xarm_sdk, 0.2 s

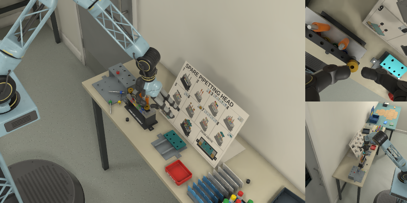R 624 -292 140, 0 0 -100, 56 -83 0, 19, tips 0 -23 158, 30 123 159, 0 20 160, -30 125 157. Base. Camera -86 -1351 1509, 39 57 -72, 82 -57 0
arm.set_servo_cartesian([624.2, -291.6, 139.9, 179.9, 0.2, 33.8])
arm.set_gripper_position(109)
arm.move_thumb(0.0, -22.9, 157.9)
arm.move_index(30.3, 123.1, 158.5)
arm.move_middle(0.0, 19.8, 160.2)
arm.move_ring(-30.3, 125.1, 156.6)
base.move(0.0, 0.0, 0.0)

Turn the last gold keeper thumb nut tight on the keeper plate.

arm.set_servo_cartesian([634.0, -309.3, 139.8, 179.9, 0.2, 42.8])
arm.set_gripper_position(70)
arm.move_thumb(0.0, -20.5, 157.9)
arm.move_index(30.3, 124.7, 157.4)
arm.move_middle(0.0, 14.8, 160.2)
arm.move_ring(-30.3, 124.8, 157.2)
